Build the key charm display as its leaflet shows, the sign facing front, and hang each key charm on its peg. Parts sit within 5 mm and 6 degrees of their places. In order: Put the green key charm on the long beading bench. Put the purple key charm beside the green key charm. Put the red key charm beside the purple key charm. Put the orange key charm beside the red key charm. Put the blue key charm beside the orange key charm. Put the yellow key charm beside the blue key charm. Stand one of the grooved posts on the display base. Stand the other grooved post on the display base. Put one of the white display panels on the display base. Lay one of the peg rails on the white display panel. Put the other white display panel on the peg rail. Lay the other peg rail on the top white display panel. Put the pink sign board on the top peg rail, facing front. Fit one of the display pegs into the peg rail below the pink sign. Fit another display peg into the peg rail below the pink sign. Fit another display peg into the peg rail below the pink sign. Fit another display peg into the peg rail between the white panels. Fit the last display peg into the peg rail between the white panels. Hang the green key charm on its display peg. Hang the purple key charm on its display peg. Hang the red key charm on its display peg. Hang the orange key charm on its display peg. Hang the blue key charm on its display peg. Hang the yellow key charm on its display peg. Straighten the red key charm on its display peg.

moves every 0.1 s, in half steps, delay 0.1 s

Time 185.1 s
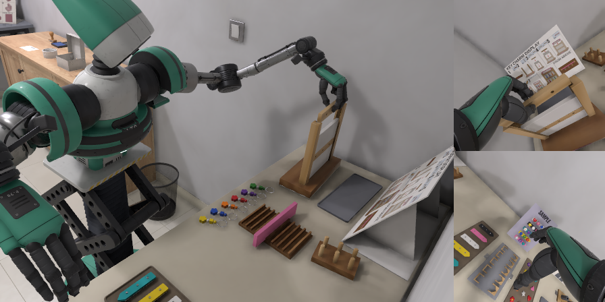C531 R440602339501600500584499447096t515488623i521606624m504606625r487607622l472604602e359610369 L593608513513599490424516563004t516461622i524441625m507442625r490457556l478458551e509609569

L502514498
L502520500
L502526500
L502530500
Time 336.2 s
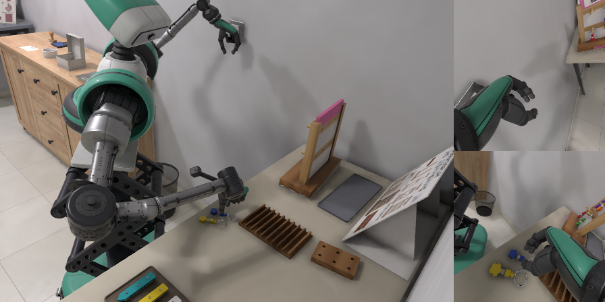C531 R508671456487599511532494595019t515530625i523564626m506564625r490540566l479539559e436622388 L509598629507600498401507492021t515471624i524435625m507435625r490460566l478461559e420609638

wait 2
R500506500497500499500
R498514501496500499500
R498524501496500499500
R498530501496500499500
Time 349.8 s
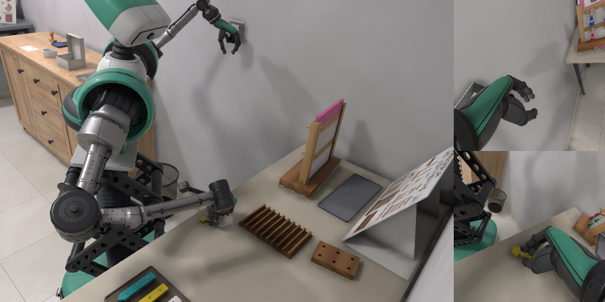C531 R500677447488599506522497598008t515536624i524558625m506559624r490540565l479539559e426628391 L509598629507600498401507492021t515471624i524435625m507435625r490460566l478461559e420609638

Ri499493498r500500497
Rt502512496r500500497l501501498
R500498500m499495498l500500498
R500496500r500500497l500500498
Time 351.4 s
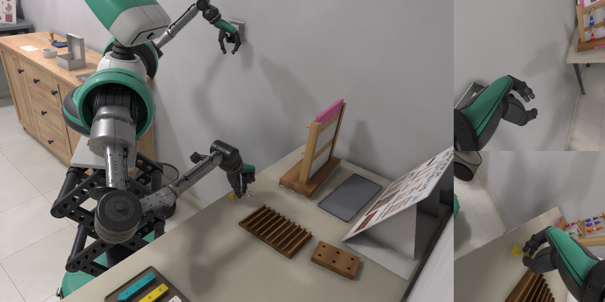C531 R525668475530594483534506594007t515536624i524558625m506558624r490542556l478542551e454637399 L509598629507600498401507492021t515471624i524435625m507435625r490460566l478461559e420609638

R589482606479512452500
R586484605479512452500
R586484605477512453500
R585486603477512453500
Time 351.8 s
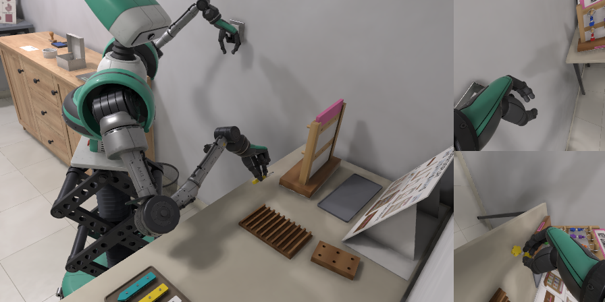C531 R544664495555577466545507589007t515536624i524558625m506558624r490542556l478542551e469650423 L509598629507600498401507492021t515471624i524435625m507435625r490460566l478461559e420609638

R587486603477512453500
R587488601479510452500
R585488597479510452500
R580490582481508458500e544478595
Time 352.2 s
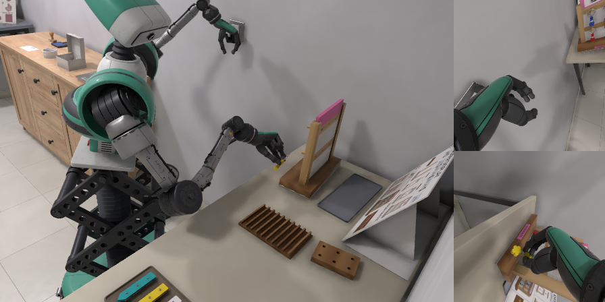C531 R562660515571550451555504584007t515536624i524558625m506558624r490542556l478542551e479651447 L509598629507600498401507492021t515471624i524435625m507435625r490460566l478461559e420609638

R573490563484506466500e540470577
R561494536489504476500e529474553
R547498517493502486500
R530500502
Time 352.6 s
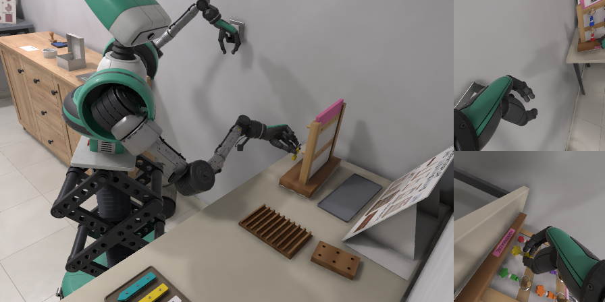C531 R576658525577529443560501580007t515536624i524558625m506558624r490542556l478542551e486646460 L509598629507600498401507492021t515471624i524435625m507435625r490460566l478461559e420609638

R518498496499500496500
hold
R501500497
hold
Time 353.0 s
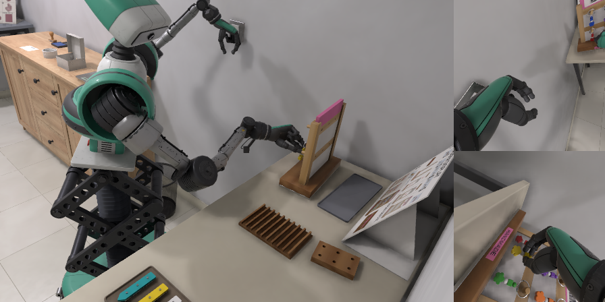C531 R579658525577527442560500580007t515536624i524558625m506558624r490542556l478542551e486646460 L509598629507600498401507492021t515471624i524435625m507435625r490460566l478461559e420609638

hold
hold
R503498497504496499500
R506500494506492498500
R514500485508490497500
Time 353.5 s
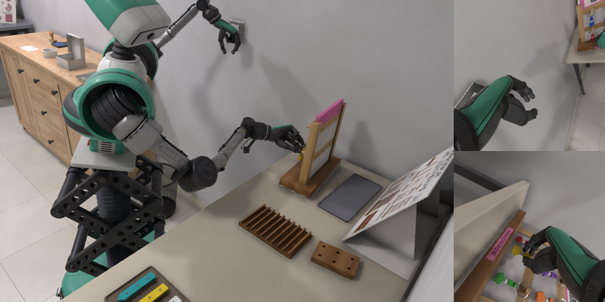C531 R580658525578527444558498581007t515536624i524558625m506558624r490542556l478542551e486646458 L509598629507600498401507492021t515471624i524435625m507435625r490460566l478461559e420609638

R519502481509490495500
R522502479
R520502484501498496500
R517504488
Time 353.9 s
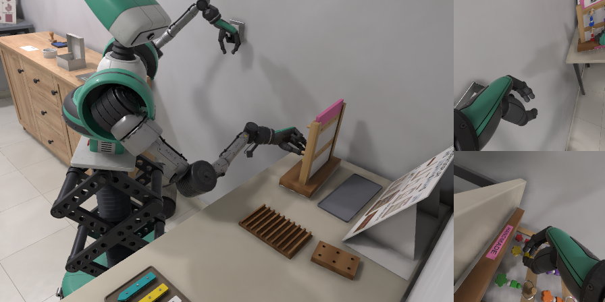C531 R584658522582528450554493584007t515536624i524558625m506558624r490542556l478542551e486646454 L509598629507600498401507492021t515471624i524435625m507435625r490460566l478461559e420609638

R512508492499500496500
R506508494
R501506497
R499502498498500501500t501511496i498492497r500501500
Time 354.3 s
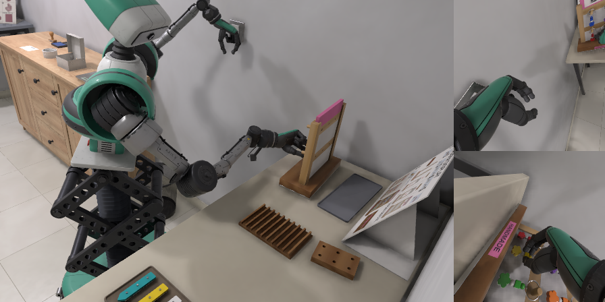C531 R586659520582525449554493584007t515536624i524558625m506558624r490542556l478542551e486646454 L509598629507600498401507492021t515471624i524435625m507435625r490460566l478461559e420609638

R500502500
hold
hold
hold
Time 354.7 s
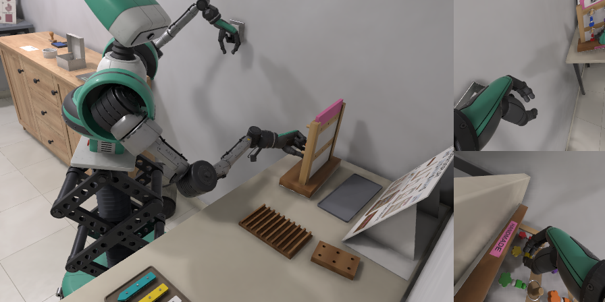C531 R586660520582525449554494584007t514536624i523558625m506558624r490543556l478542551e486646454 L509598629508600498401507492021t515471624i524435625m507435625r490460566l478461559e420609638

hold
Rt501506499i499496499m500498500
Rt500500501i500499500m500499500
Rt500499500i500501500m500501500
Rt500499500i500502500m500502500
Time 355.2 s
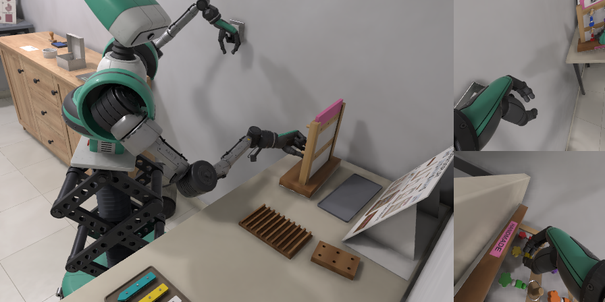C531 R586660520582525449554494584009t514534625i523558625m506558625r490543556l478542551e486646454 L509598629507600498401507492021t515471624i524435625m507435625r490460566l478461559e420609638

Rt500499499i500503500m500503500
Rt500498500i500503500m500503500
Rt501491500i500509500m500509500r500499504l500498503
Rt501486500i500514500m500514500
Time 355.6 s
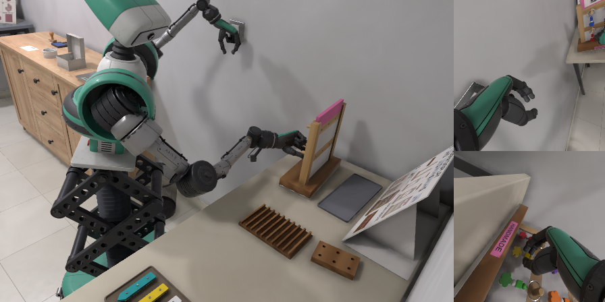C531 R586660520582525449554494584014t514533624i523562625m506562625r490543556l478542551e486646454 L509598629507600498401507492021t515471624i524435625m507435625r490460566l478461559e420609638

Rt501482500i500518500m500518501r500498507l501498506
Rt500483500i500516500m500516501l500500504
Rt500489500r500501503l501500502
Rr500500502l500500502
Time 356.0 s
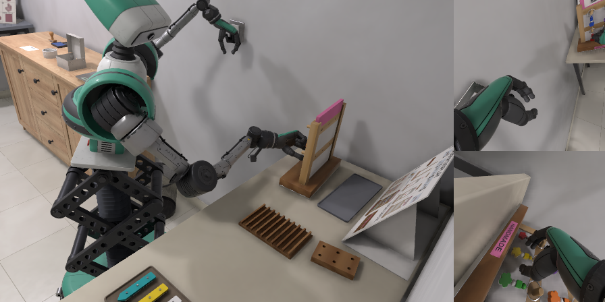C531 R586660520582525449554494584054t515513624i523582626m506582626r490541563l478540557e486646454 L509598629507600498401507492021t515471624i524435625m507435625r490460566l478461559e420609638

Rr500500502
Rr500499502
Rl500500501
hold
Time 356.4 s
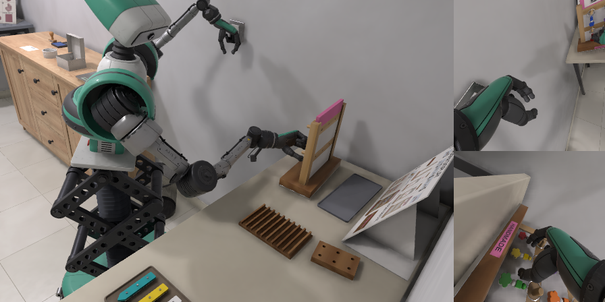C531 R586660520582525449554494584059t515510624i523584625m506584626r490541565l478540558e486646454 L509598629507600498401507492021t515471624i524435625m507435625r490460566l478461559e420609638

R498498501l501500501
R494498502
R489496506
R482494510l500499501
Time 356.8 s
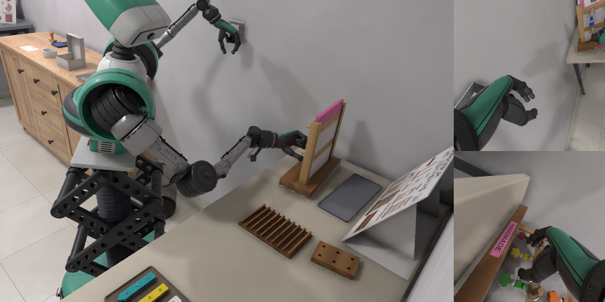C531 R585660520582525449554494584059t515510624i523584625m506584626r490541566l479540559e486646454 L509598629507600498401507492021t515471624i524435625m507435625r490460566l478461559e420609638

R474492518
R465490521
R456486524
R445484526
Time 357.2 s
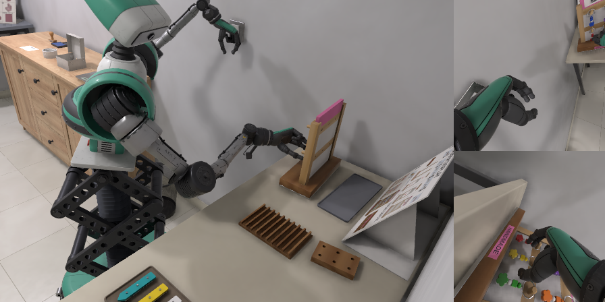C531 R580658524582525449554494584059t515510624i523584625m506584626r490540566l479539560e484648455 L509598629507600498401507492021t515471624i524435625m507435625r490460566l478461559e420609638

R433484526
R422484525e484514502
R419482524e484514502
R424484520e484514503
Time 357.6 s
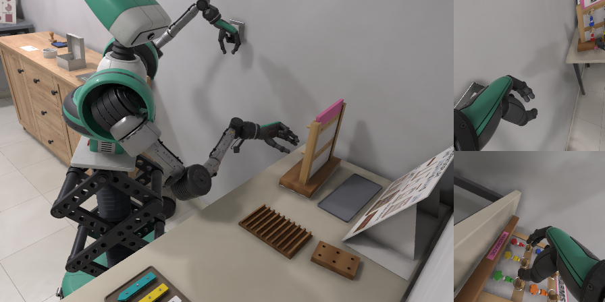C531 R566655529583525450553494584059t515510624i523584625m506584626r490540566l479539560e481651455 L509598629507600498401507492021t515471624i524435625m507435625r490460566l478461559e420609638

R440488515
R459492510
R479494505
R491498503
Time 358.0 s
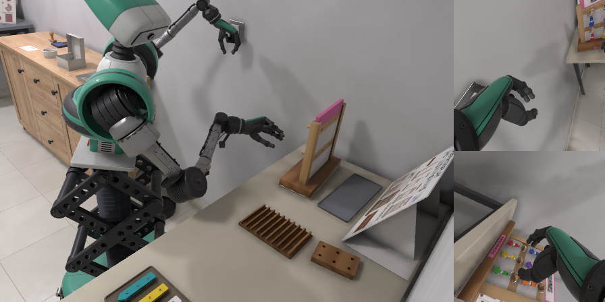C531 R555652531582525449554494584059t515510624i523584625m506584626r490540566l479539560e479653456 L509598629507600498401507492021t515471624i524435625m507435625r490460566l478461559e420609638

hold
hold
hold
R510500503t500503500i500497500m500497500
R523502505499500498500t500509500i500492500m500491500
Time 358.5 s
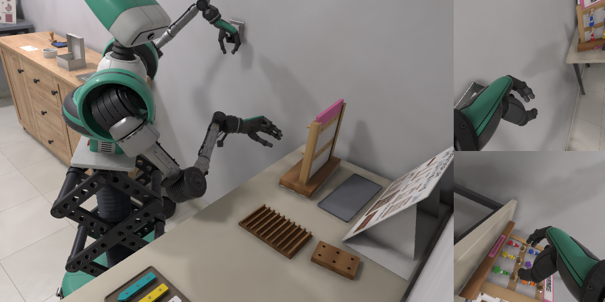C531 R554652532582525449554494584059t515510624i523584625m506584626r490540566l479539560e479653456 L509598629507600498401507492021t515471624i524435625m507435625r490460566l478461559e420609638

R546506509497502499500t500512500i500488500m500488500
R567510515495504498500t500511500i500488500m500487499
R590512521493504498500t500510500i500488500m500488500
R603516521493504498500t500509500i500495500m500495500
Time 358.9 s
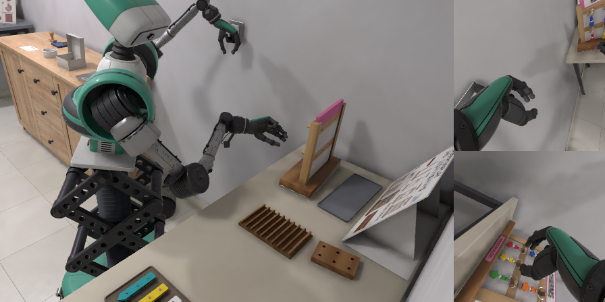C531 R564654534581523447556495583034t515522624i523571626m506571625r490540566l479539560e482649463 L509598629508600498401507492021t515471624i524435625m507435625r490460566l478461559e420609638

R602516513495502498500t500502500i500495500m500496500
R591514504497502497500t500503500
R570510494497500499500m500497499l500500499e524464525
R550508491t501507499i500496499m500496499r500500499l500501498e525468510
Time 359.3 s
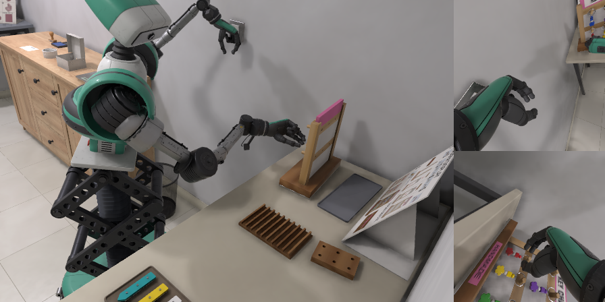C531 R584657537580519443558498581022t515527624i523565626m506565625r490540566l479539560e488641472 L509598629507600498401507492021t515471624i524435625m507435625r490460566l478461559e420609638

R530506489500498500500t500501500i500499500m500499500r500500501l500501500e520476497
R518504491i500501500r500500501l500500501e513486495
hold
Rt500499500m500501500
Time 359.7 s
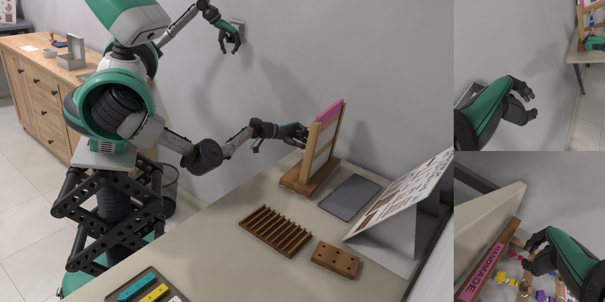C531 R590658535580519444558498582019t515530624i523564625m506563625r490540566l478539560e491638472 L509598629507600498401507492021t515471624i524435625m507435625r490460566l478461559e421609638

hold
R499500498
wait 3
R503500497
R508500493498502501500
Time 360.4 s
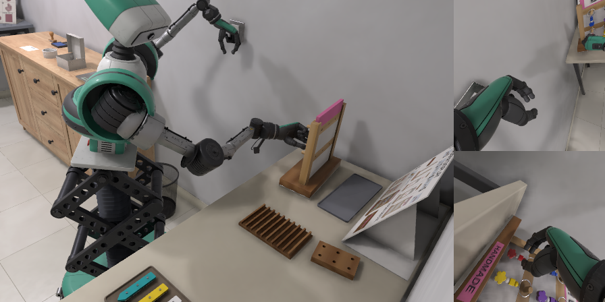C531 R590658535581519444557498582020t515529624i523565625m506564625r490540566l478539560e491638472 L509598629507600498401507492021t515471624i524435625m507435625r490460566l478461559e420609638

R514502486
R518504485499502503500
R519504483
R518504485
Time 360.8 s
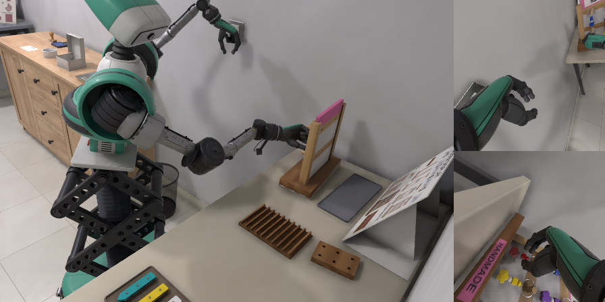C531 R593659532579520443559500581020t515529624i523565625m506564625r490540566l478539560e491637472 L509598629507600498401507492021t515471624i524435625m507435625r490460566l478461559e420609638

R515502488
R510502492
hold
hold
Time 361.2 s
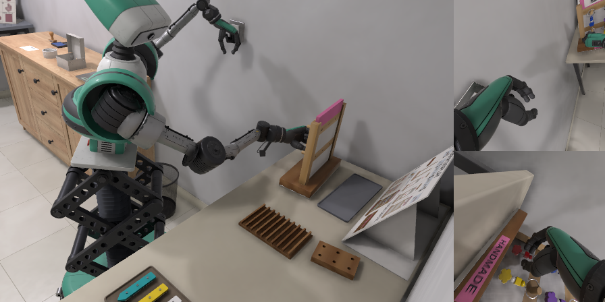C531 R595660530580520443559499581020t515529624i523565625m506564625r490540566l478539560e492636472 L509598629507600498401507492021t515471624i524435625m507435625r490460566l478461559e420609638

hold
Rt500505500i500495500m500496500
hold
Ri500495500m500496500
R500498500t500504500i500495500m500495500
Rt500504500
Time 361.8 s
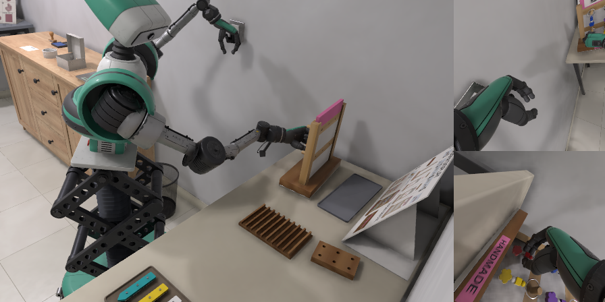C531 R595660530580520443558500581011t515534624i524559626m506560625r490540566l478539560e492636472 L509598629507600498401507492021t515471624i524435625m507435625r490460566l478461559e420609638

Rt500501500i500499500m501500500
Rt501505498i499498499m500499499r500500499l501500499
Rt501511496i499495498m500496498r500500497l501500497
Rt501513495i499493497m499494497
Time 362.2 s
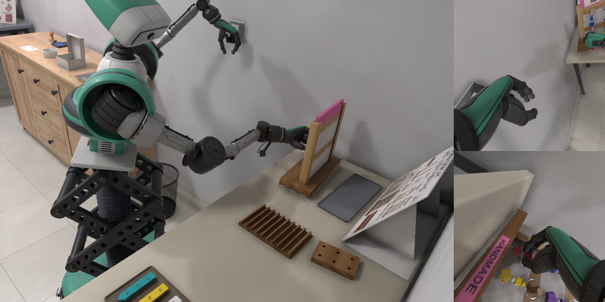C531 R596660530580520443558500581008t515535624i523558626m506559625r490540566l479539559e492636472 L509598629507600498401507492021t515471624i524435625m507435625r490460566l478461559e420609638

Rr500500497l501500497
Rt501512496i499492497m500493497r500500497l501500497
hold
Rr500500497l500500498
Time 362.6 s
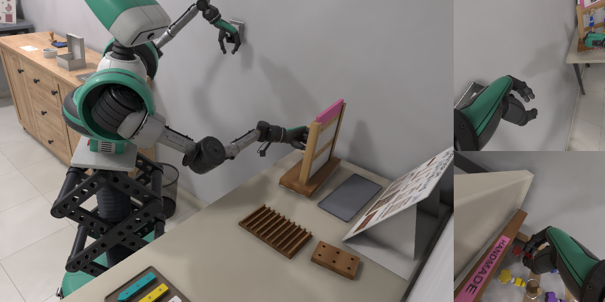C531 R595660530580520443558500581006t515536624i524557625m506558625r491540562l480539555e492636472 L509598629507600498401507492021t515471624i524435625m507435625r490460566l478461559e420609638

R500496500i498493498r499500497l500500498
R500494500
R500494500r500501497l500501498
R500496500
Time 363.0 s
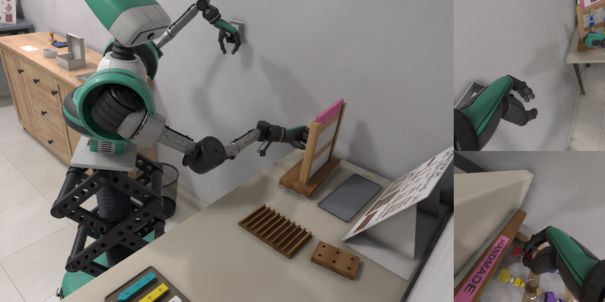C531 R596659530580520443558500581007t515536624i524557625m507558625r490540559l479539553e492636472 L509598629507600498401507492021t515471624i524435625m507435625r490460566l478461559e420609638

hold
hold
Rt502513496r499501499l500501499
hold
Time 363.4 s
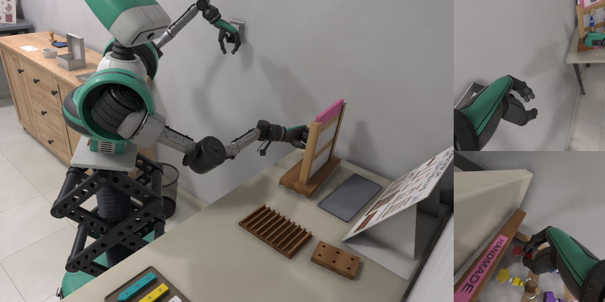C531 R596659530580520443558500581007t515536624i524557625m507558625r490541557l479540552e492636472 L509598629507600498401507492021t515471624i524435625m507435625r490460566l478461559e420609638

hold
R502500499499498498500r500502499l500501500
R502500499501496497500
R503502497503494497500
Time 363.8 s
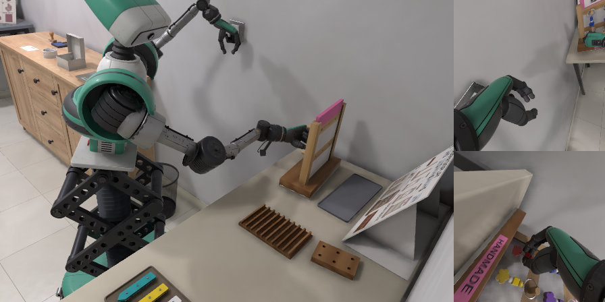C531 R596659530580519444557499582007t515536624i524557625m507558625r490543556l478542551e492636471 L509598629507600498401507492021t515471624i524435625m507435625r490460566l478461559e420609638

R504504499505492496500
R504506499
R502504499
hold
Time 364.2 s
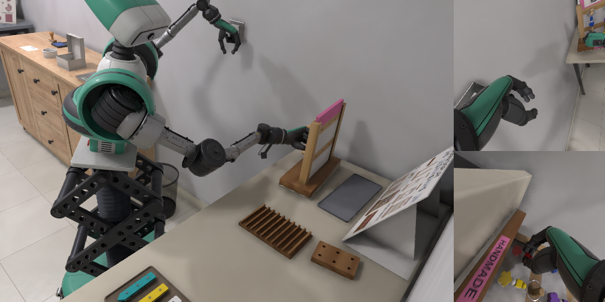C531 R597660530583519447555496584007t515536624i524557625m507558625r490543556l478542551e492637470 L509598629507600498401507492021t515471624i524435625m507435625r490460566l478461559e420609638

hold
hold
hold
hold
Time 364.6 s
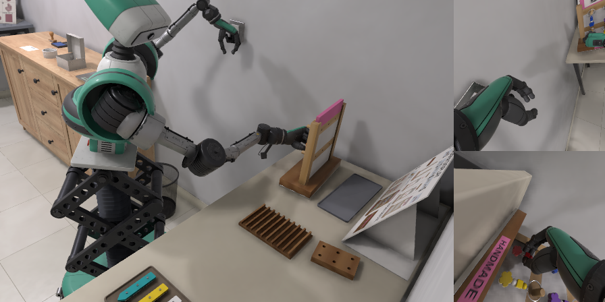C531 R597660530583519447554496584007t515536624i524557625m507558625r490543556l478542551e492637470 L509598629507600498401507492021t515471624i524435625m507435625r490460566l478461559e420609638

hold
Rt501512496m499495497
Rt501506498i499497499m499497499
Rt500499500i500501500m501500500
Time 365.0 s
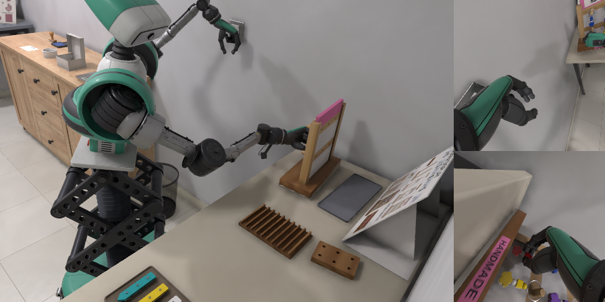C531 R597660530583519447555496584007t515535624i524557625m506558625r490543556l478542551e492637470 L509598629507600498401507492021t515471624i524435625m507435625r490460566l478461559e420609638

Rm501501500
Rt500499500i500502500m500502500
Rt500498500i500502500m500502500
Rt500497500i500503500m500503500
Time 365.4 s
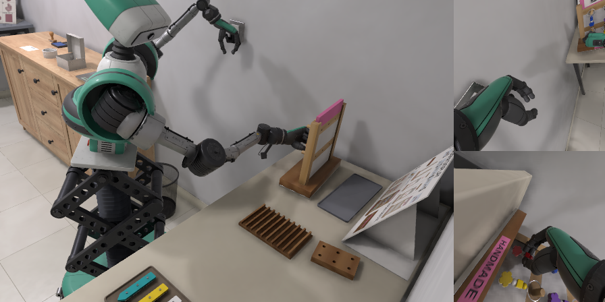C531 R597660530583519447555496584011t515533624i524560626m507560625r490543556l478542551e492637470 L509598629507600498401507492021t515471624i524435625m507435625r490460566l478461559e420609638

Rt500491500i500510500m500509500r500499502l500500502
Rt500486500i500515500m500514500r500498506l501498505
Rt500482500i500518499m499517500r500498504l500499503
Rt500484500i500516499m500516500r500498506l501498505
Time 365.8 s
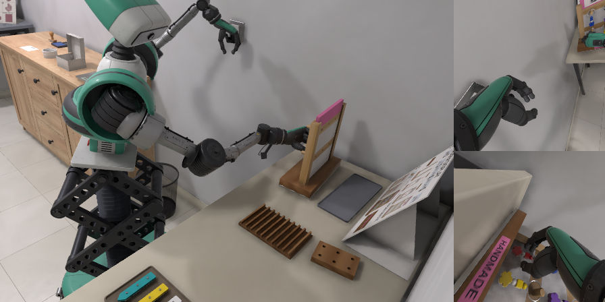C531 R597660530583519447555496584039t515520624i524574625m507574625r490541560l478540555e492637470 L509598629507600498401507492021t515471624i524435625m507435625r490460566l478461559e420609638

Ri500510500r500499505l500499504
Rm500505500
hold
Rr500500501l501500501
hold
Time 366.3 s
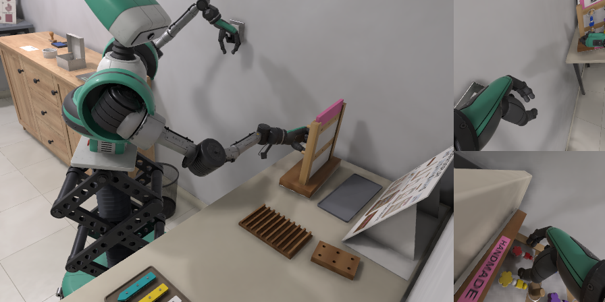C531 R597660530583519447555496584060t515509624i524584625m507584625r490540566l479539559e492637470 L509598629507600498401507492021t515471624i524435625m507435625r490460566l478461559e420609638

hold
R498500501
R494498502
R487496507
R481494511
R473494518
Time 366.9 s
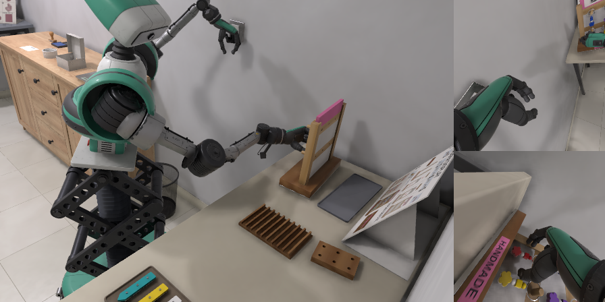C531 R595660531583519447554496584060t515509624i524584625m506584625r490540566l479539559e491638469 L509598629507600498401507492021t515471624i524435625m507435625r490460566l478461559e420609638

R466492523
R456490526
R445486526
R431484527
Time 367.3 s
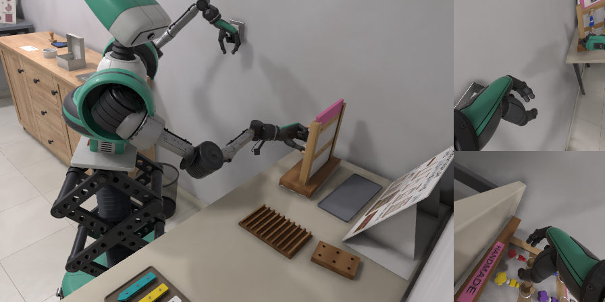C531 R587658536583519447554496584060t515509624i524584625m506584625r490540566l479539559e489640469 L509598629507600498401507492021t515471624i524435625m507435625r490460566l478461559e420609638

R420482526e488518489
R419480522
R426482518
R443486514
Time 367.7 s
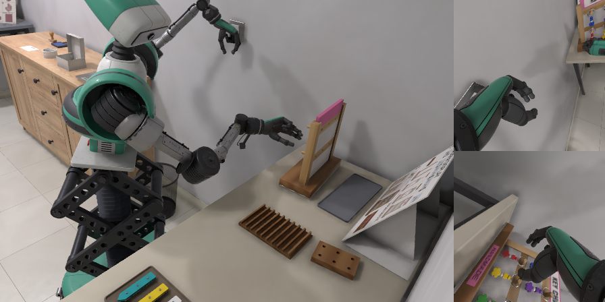C531 R572654540583519448554496584060t515509624i524584625m506584625r490540566l479539559e487644467 L509598629507600498401507492021t515471624i524435625m507435625r490460566l478461559e420609638

R461490510
R479494505
hold
hold
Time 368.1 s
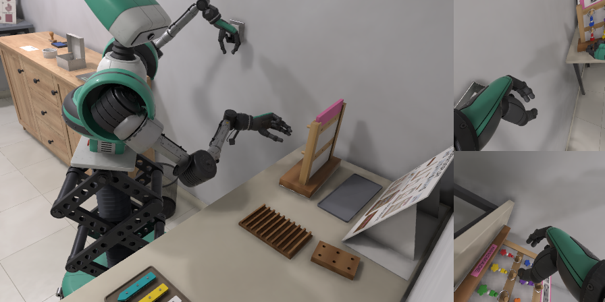C531 R565653542583519447554496584060t515509624i524584625m506584625r490540566l479539559e485646467 L509598629507600498401507492021t515471624i524435625m507435625r490460566l478461559e420609638

hold
hold
hold
hold
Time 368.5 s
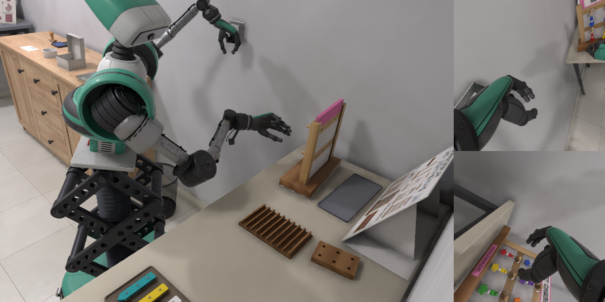C531 R565653542583519447555496584060t515509624i524584625m506584625r490540566l479539559e485646467 L509598629507600498401507492021t515471624i524435625m507435625r490460566l478461559e420609638

hold
hold
hold
hold
